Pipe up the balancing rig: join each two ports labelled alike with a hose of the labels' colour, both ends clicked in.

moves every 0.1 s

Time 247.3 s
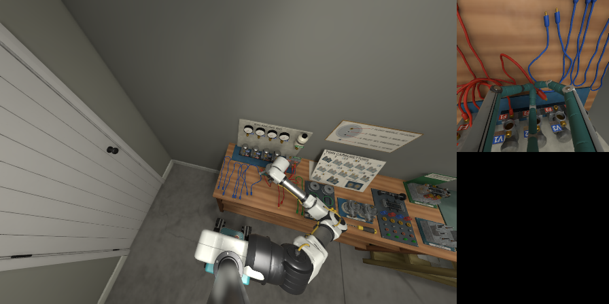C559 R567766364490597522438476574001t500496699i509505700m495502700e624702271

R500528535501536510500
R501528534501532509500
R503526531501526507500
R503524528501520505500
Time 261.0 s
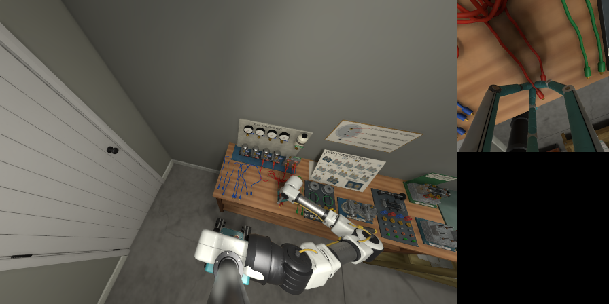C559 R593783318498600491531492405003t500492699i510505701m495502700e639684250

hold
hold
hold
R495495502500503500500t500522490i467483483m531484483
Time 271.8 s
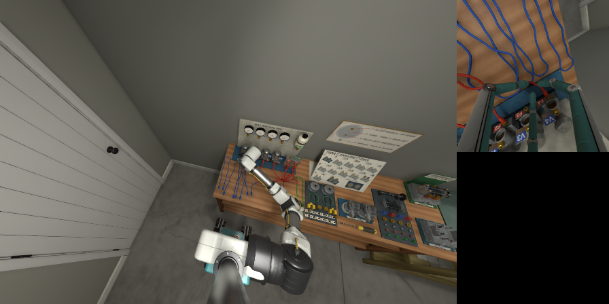C559 R531767386491596526473472592023t500482700i516510700m484509700e589719292

R533491462497463491500
R536494464497460491500
R538496464497458492500
R538496465497458492500
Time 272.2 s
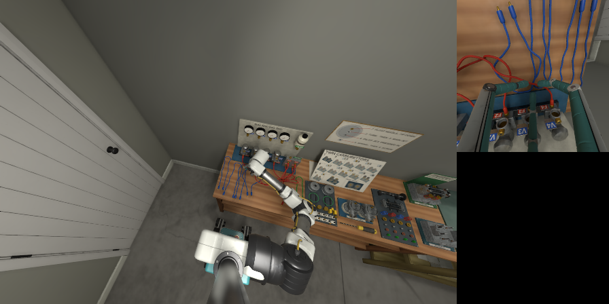C559 R543764372491598520432480570023t500482700i516510700m484509700e603714286

R538496465497457493500
R538496465497457494500
R538496465497457495500
R538496465497457495500
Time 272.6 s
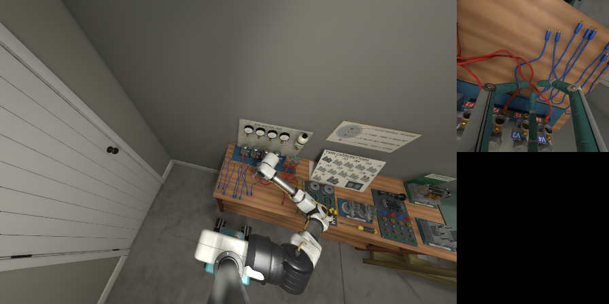C559 R555763360491599513406487532023t500482700i516510700m484509700e616706279

R538495465497457496500
R538495465497457496500
R538496465497457497500
R538497465498457498500
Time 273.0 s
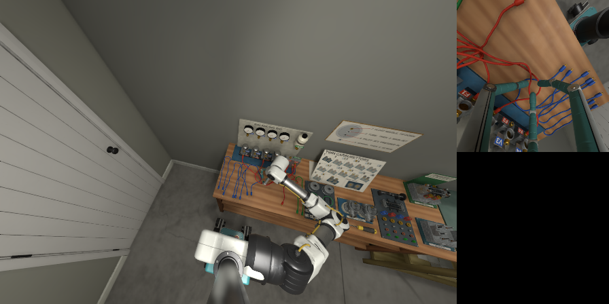C559 R567762349491599505401492486023t500482700i516510700m484509700e627698271

R538498466498456499500
R538500466498456500500
R538504466497456500500
R538508465497457501500
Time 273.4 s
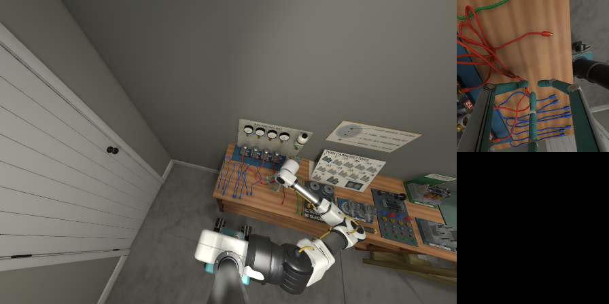C559 R580763338490600499419491443023t500482700i516510700m484509700e634691261

R538511465498457502500
R538514465498457502500
R538516466498457503500
R536516467498459503500
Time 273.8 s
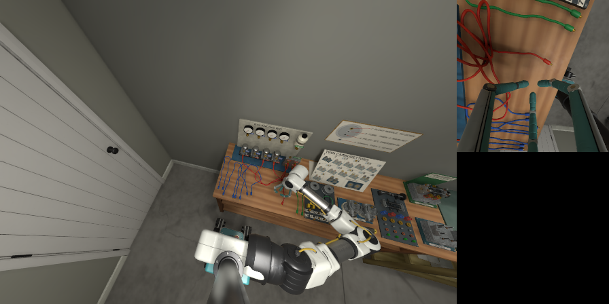C559 R590766328490599493448489415023t500482700i516510700m484509700e639685251

R532514471498464504500
R526512475498469504500
R520509481499477503500
R514506487499484502500
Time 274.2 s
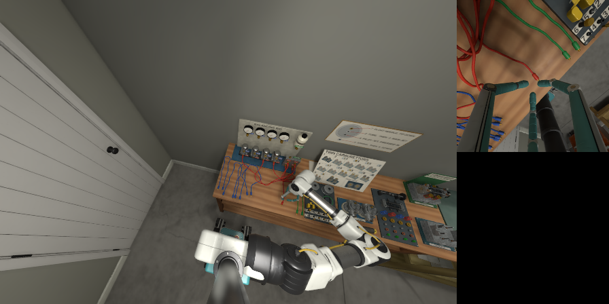C559 R601772319490599486488485402023t500482700i516510700m484509700e641681245

R507502492500491501500
hold
R499499498
hold
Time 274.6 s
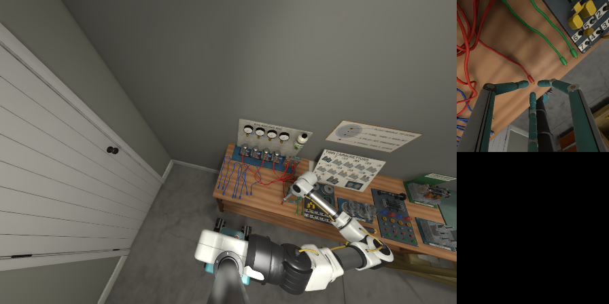C559 R603772317490598485496485401023t500482700i516510700m484509700e641680243

hold
R498504501500500499500
R498509503501500498500
R497520507503500497500
R496528510505500497500
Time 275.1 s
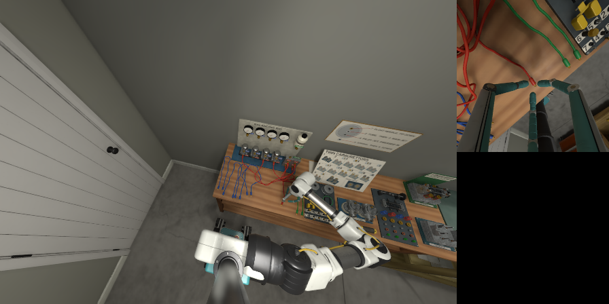C559 R603776318492599487496486401023t500482700i516510700m484509700e641682244

R495533510505500497500
R495533508504500497500
R497528505503500497500
R498523502502500498500
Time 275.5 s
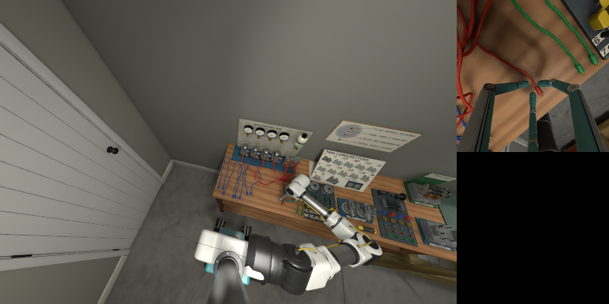C559 R602787321495599491496490401023t500482700i516510700m484509700e639687246

R499516500
R500510499t500504500i498498500m503499500
R500505499t500506500i496497500m504497500
R499503499t500506500i496497500m504497500
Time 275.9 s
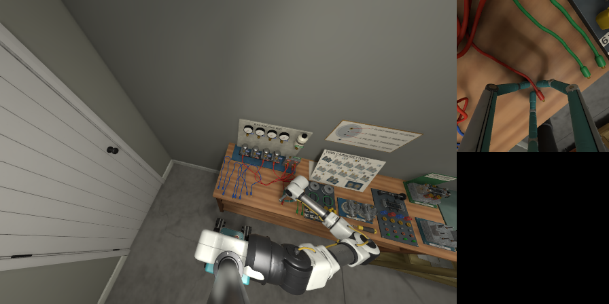C559 R603790321495600492496491400015t500487700i513507700m487507700e638689246

Rt500506500i496498500m504497500
Rt500505500i496498500m505498500
Rt500505500i495497500m505498500
Rt500506500i495497500m505497500
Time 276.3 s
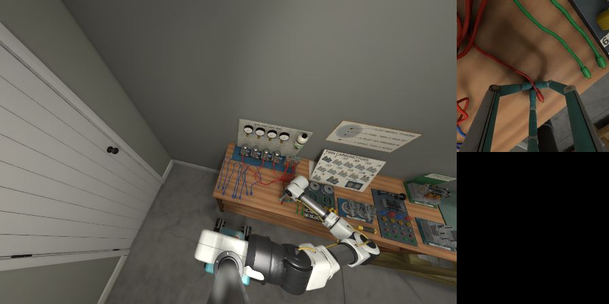C559 R603790322496600492496492400008t500491700i510506700m491505700e638689246

Ri494496499m506497499
Rt500507499i493495499m507496499
Rt500508499i497497499m507497499
Rt500503499m507497499
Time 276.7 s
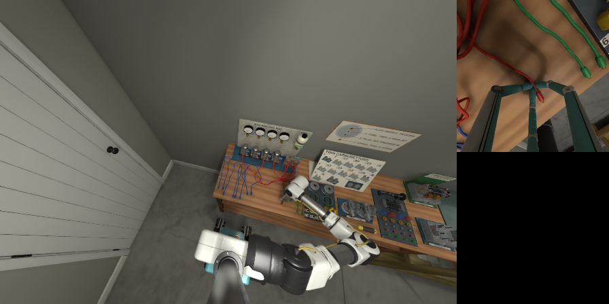C559 R603790322496600492496492400005t500493701i510507701m494503701e638689246

R498499496m508496498
R498494496t500508497i491493496m508496496
R499487497t500515495i483490493m515492493
R499480499t500520492i475486489m522488489
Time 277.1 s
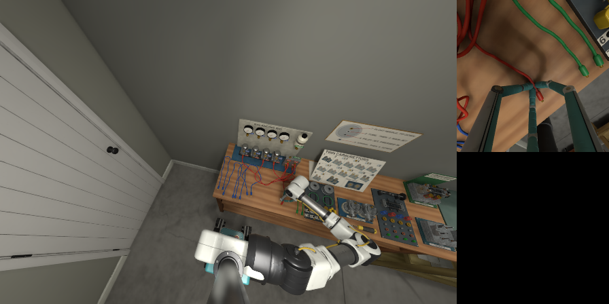C559 R603788321495600492496491400002t500495700i510507701m494502701e638689246

R499479500t500520492i475484488m524487488
R499482499t500519492
R498488499i475485488
hold
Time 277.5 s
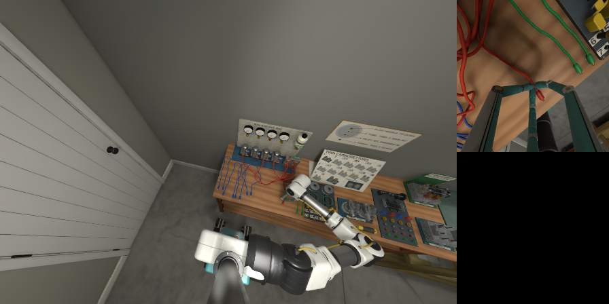C559 R603783321495600492496491400002t500496700i510506701m495502701e639686245

hold
hold
hold
R495495502500502500500t500525489i468481483m531483483e501496502
R489491506501504500500t500526487i466480481m533482481
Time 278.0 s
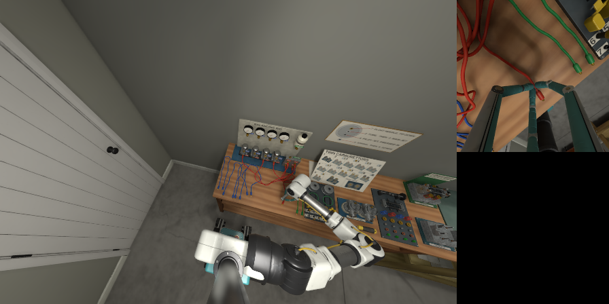C559 R603783321495600491496491400001t500496700i509506701m495502701e639686245

R479484511501509500500
R470477517501513499500i466479481
R459468524501519499500
R451461529502524499500
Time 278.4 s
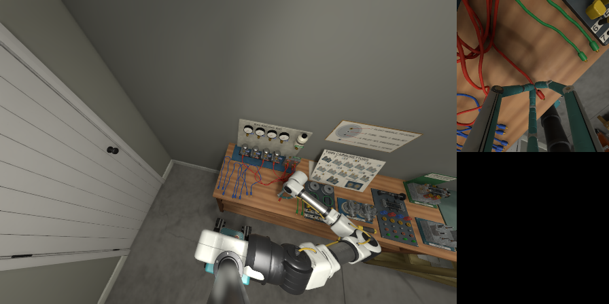C559 R595777326495600493483492402001t500497699i509506701m495502700e638687250

R445458533502528500500
R445458533502530500500
R449463532502533500500
R456470530502535500500
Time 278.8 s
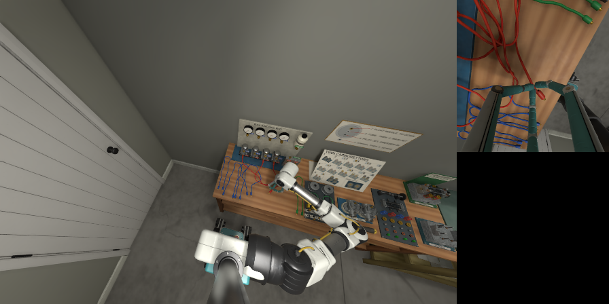C559 R578765337494600497454495412001t500497699i509506701m495502700e633692262

R464479527503538501500
R471486524503540502500
R477492522503542503500
R481496521502543503500
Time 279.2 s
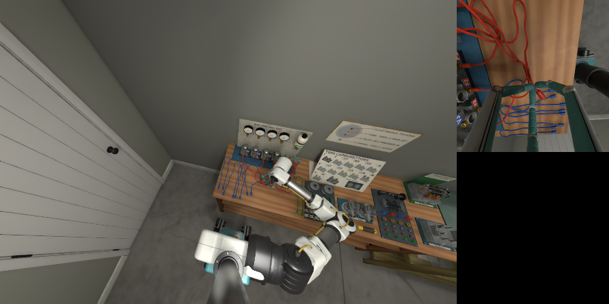C559 R569759345492600503421496439000t500497699i509506701m495502700e628696270

R482498521502544504500
R483499521502544505500
R483499521502544505500
R483499521502543506500
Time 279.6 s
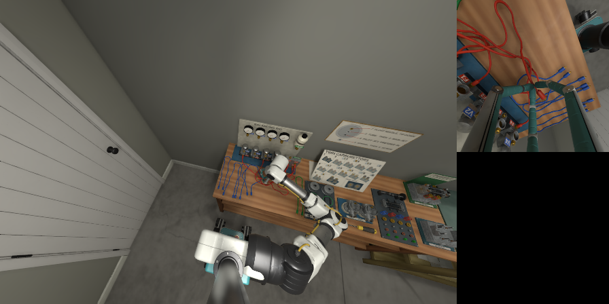C559 R563759353490599509402492482000t500497699i509506701m495502700e624701273

R483500520502543506500
R482499521502543507500
R482502521501543508500
R482505523501543509500
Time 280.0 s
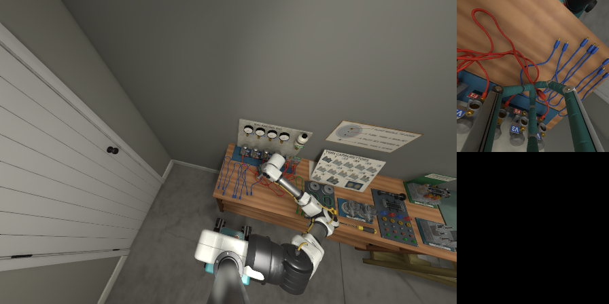C559 R558759360489598516405485528000t500497699i509506700m495502700e618707276

R481511525501543510500
R481517527501543510500
R480522530501542510500
R481528532500541510500
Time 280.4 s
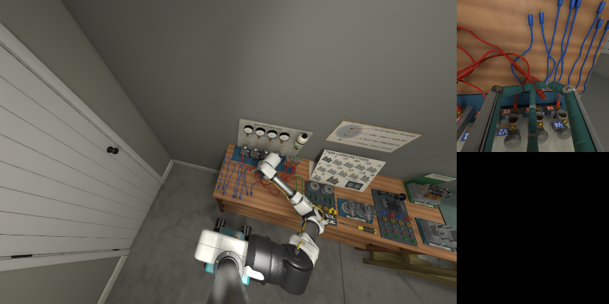C559 R553764369487597522430476567000t500497699i509506700m495502700e609715278

R482530533500537510500
R486531532501533509500
R491529530501527508500
R495527527501521506500
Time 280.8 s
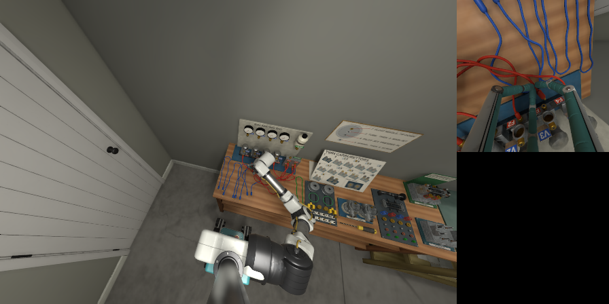C559 R548774380486595527463470588000t500497699i510506700m495502700e599722280

R499521524501514504500
R501517520501509503500
R502512515501505502500
R502508509501503501500
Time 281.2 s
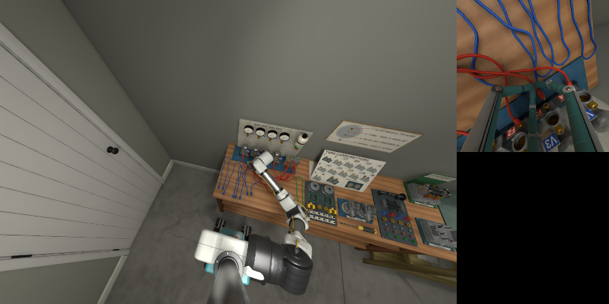C559 R548780386486595529476469592000t500497699i510506700m495502700e594724282

R500504505500502500500
hold
hold
hold
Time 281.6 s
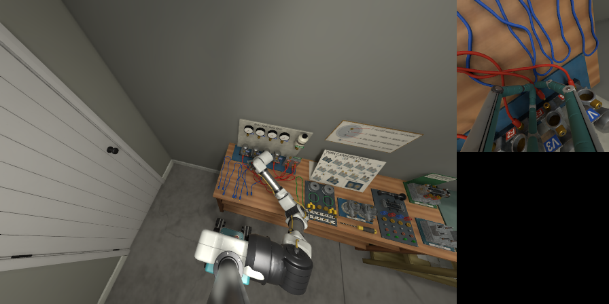C559 R549781388486595529478469592000t500497699i510506700m495502700e593724283

hold
R501498502
R503497504
R504496508
R505497509
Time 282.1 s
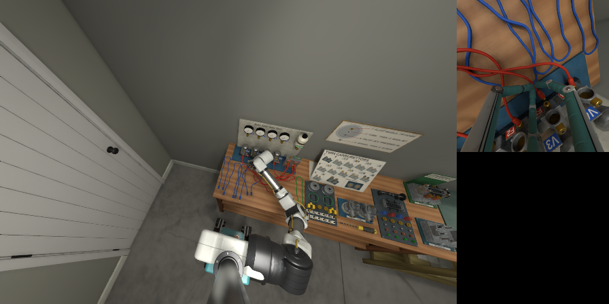C559 R550781390486595529478469592000t500497699i510506700m495502700e593723284

R504498509
R503500507
R501501505
R500502504
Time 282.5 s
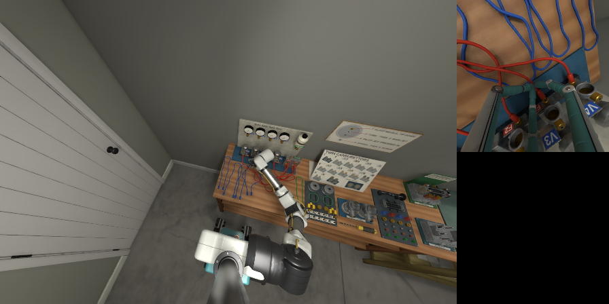C559 R551781392486595529478469592000t500497699i510506700m495502700e593722286

R500503503
R500503503
R500502504
R500501504
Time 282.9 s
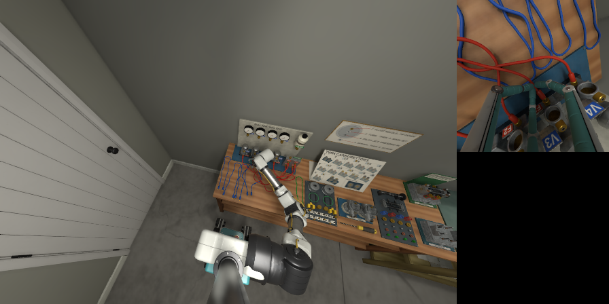C559 R552782393486595529478469592000t500496699i510505700m495502700e592722286

R499499505
R499496505
R498493505
R499491505
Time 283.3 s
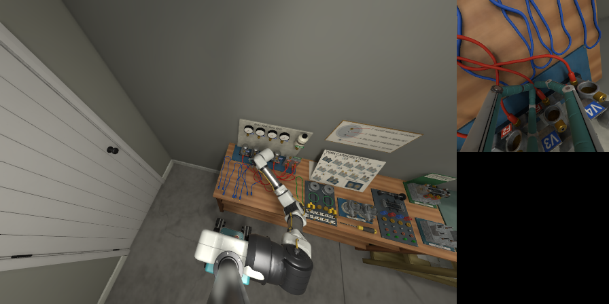C559 R552783394486595528478469592001t500496699i510504700m495501700e592721287

R499492505
R499493505
hold
R499496504
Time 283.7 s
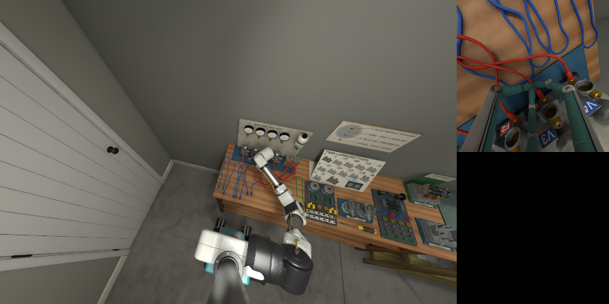C559 R552781395486595528478469593001t500495699i510504700m495501700e591721289

hold
hold
R500497506t500529487i463480479m535482479
R500497508m536482479
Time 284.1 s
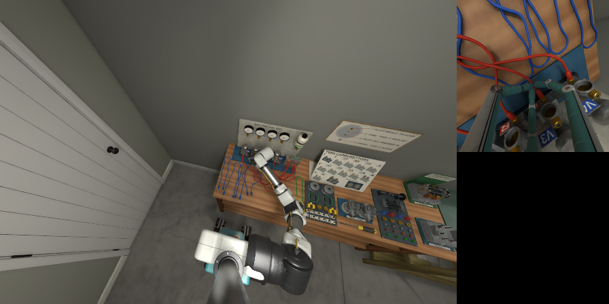C559 R551781395486595528478469593001t500495699i510504700m495500700e591721289

R500496511i462480479
R501496514
R502495517
R503494519
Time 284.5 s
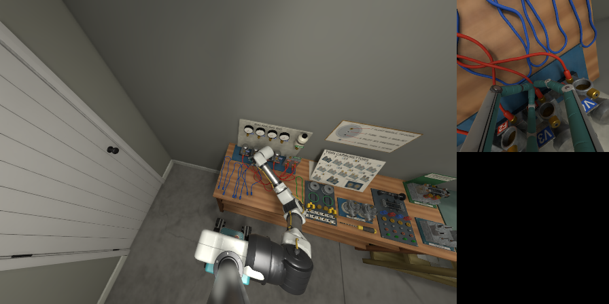C559 R551781397486595527478470593001t500494699i510502700m495499700e590720291

R503494518
R502494517
Rt500532486
hold
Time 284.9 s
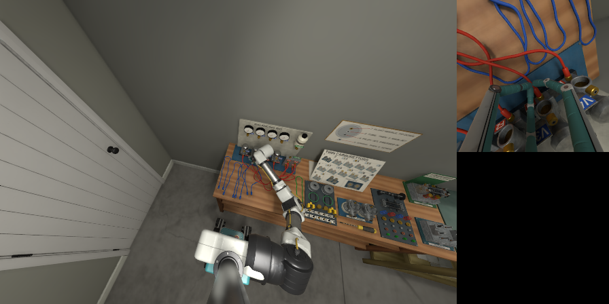C559 R552780400486595527477471593004t500491700i510499700m496496699e589719294

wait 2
R502494512
hold
R501495509
R500496504
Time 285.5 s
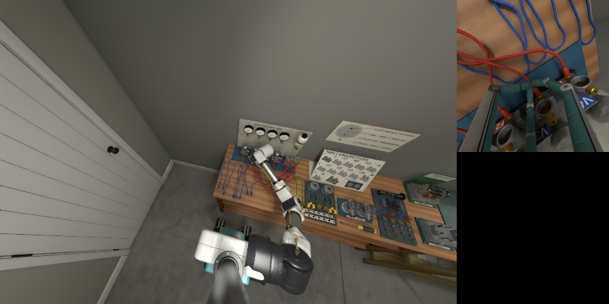C559 R552781400486595527478471593004t500491700i510498700m496495699e589719295

R499498499
R498499494e510504489
R498500493t500530488i465487482m531488483
R498500494t500514494i480496491m515497492
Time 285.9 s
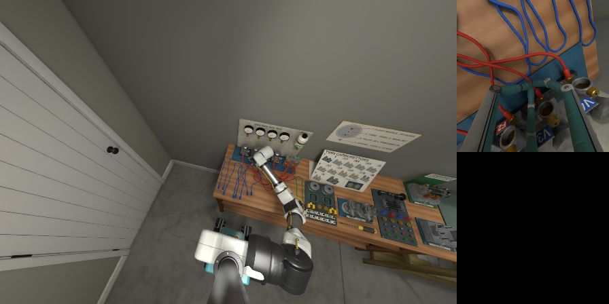C559 R551781397486595528478469593002t500493699i510500700m496497699e591720291

Rt500496499i498505498m496507499
Rt500489500i505508499m489510500
Rt500486501i505509500m489510501
Rt500487502
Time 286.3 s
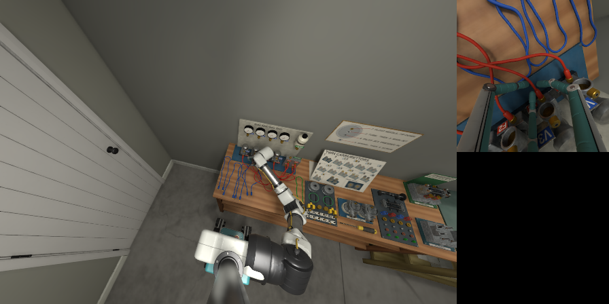C559 R551781396486595529478469592022t500482699i515509699m485508699e591720289

Rt500496501i502501501
Rt500502500i500499500m500501500
Rm501500500
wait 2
R499499498
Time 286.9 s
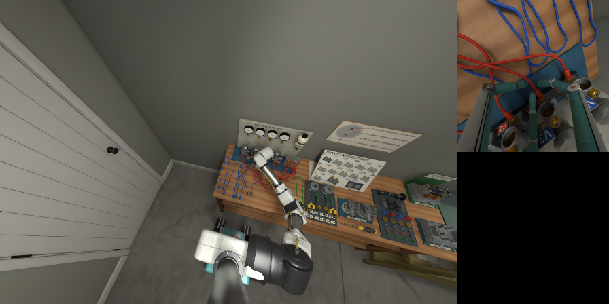C559 R551781396486595529478469592023t500482699i516509699m484509699e591720289

R499497497
R499494496
R498489492
R497482486
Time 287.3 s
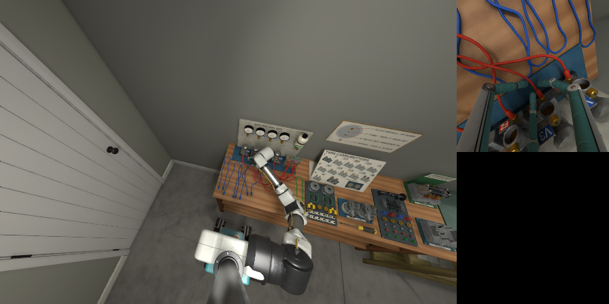C559 R551780395486595529478469592023t500482699i516509699m484509699e592720288

R496475477500499500500
R497470467500497499500
R500469460500492498500
R504471455500487496500
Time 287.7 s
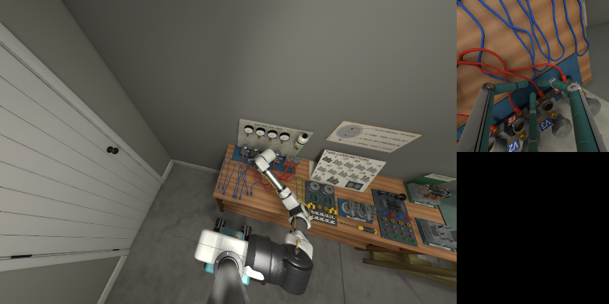C559 R551770385486595529474468591023t500482699i516509699m484509699e597721283

R512476454499480494500
R519483455499473492500
R526488458499467490500
R531493461499463490500
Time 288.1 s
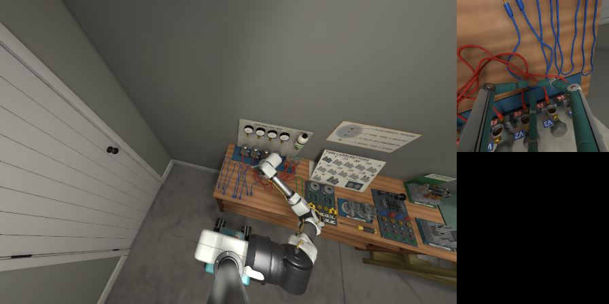C559 R556765373487596525451471582023t500482699i516509699m484509699e608717276

R534494463499461490500
R536496463498460490500
R536496463498459491500
R536496463498459492500
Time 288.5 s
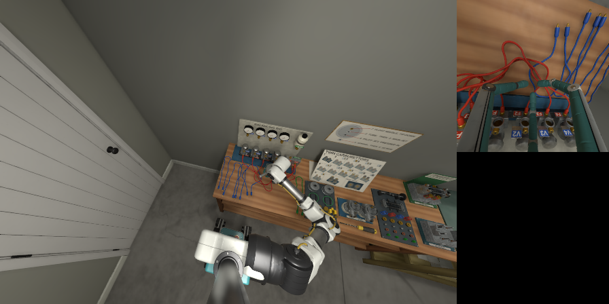C559 R569764359488598518415481549023t500482699i516509699m484509699e620709268

R535496463498459492500
R536495463498459493500
R536495463498458493500
R536495464498458494500
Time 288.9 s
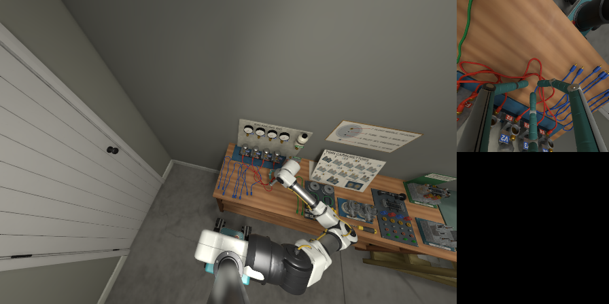C559 R580763347489599511401489506023t500482699i516509699m484509699e630700260

R536496464498458495500
R535496463498458496500
R536497463498458497500
R536497463498458497500
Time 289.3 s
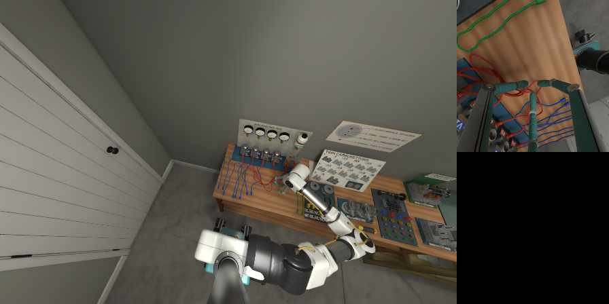C559 R592763335490599504408492462023t500482699i516509699m484509699e637691251

R536498463497458498500
R535500463497458499500
R535504463497458499500
R536507463497458500500
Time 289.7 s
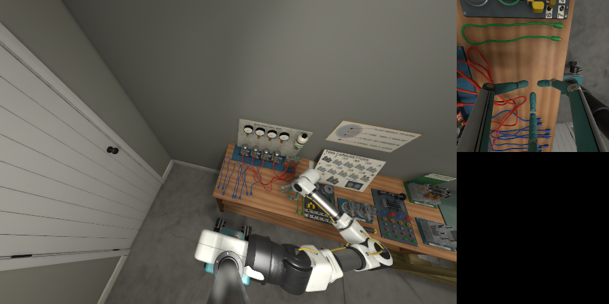C559 R603763324491600497434492425023t500482699i516509699m484509699e641682241

R536511463497458501500
R536513464497458502500
R535515464497459502500
R535515464497459502500
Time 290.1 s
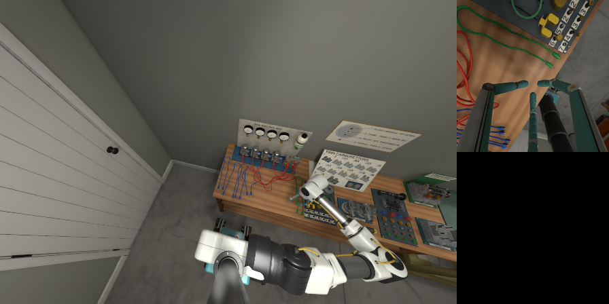C559 R615768312492599490474488404023t500482699i516509699m484509699e643675234

R532514467498462503500
R528512471498467503500
R522509477498474503500
R515507483498481502500
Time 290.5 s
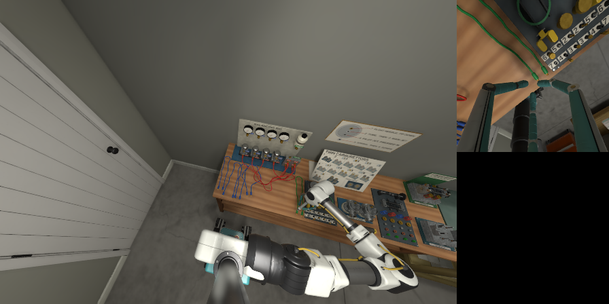C559 R623772304493599486506486401023t500482699i516509699m484509699e644671228

R509503489499488501500
hold
hold
hold
hold
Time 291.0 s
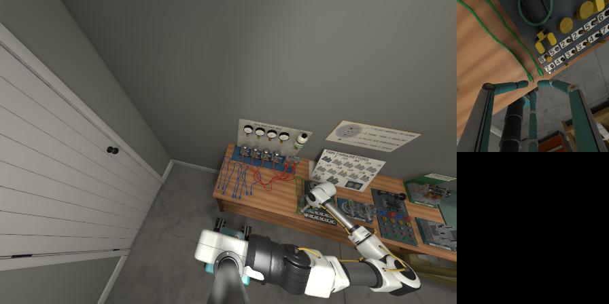C559 R626773301494599484517485403023t500482699i516509699m484509699e644670227

R499504502
R499510505502500499500
R499520510503501498500
R498528514505501498500
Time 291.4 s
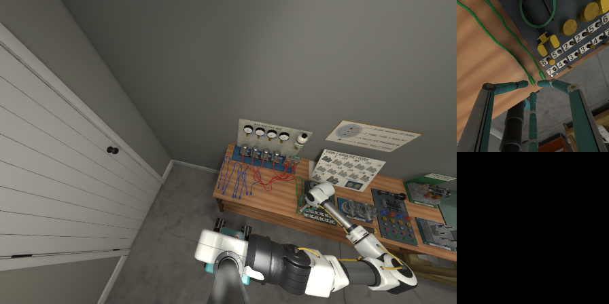C559 R626777303495599486516487402023t500482699i516509699m484509699e644671228

R498533515505502498500
R498533513505502498500
R498529508
R498522502
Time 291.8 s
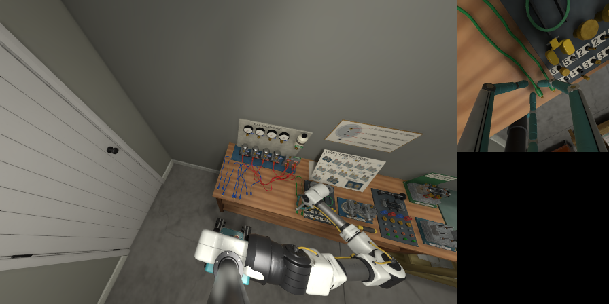C559 R626786307496599490514490401023t500482699i516509699m484509699e642678231

R497514499
R497508496t500502500i498499500m502499500
R497504497t500505500i496498500m504498500
R498502498i496498500m504498500
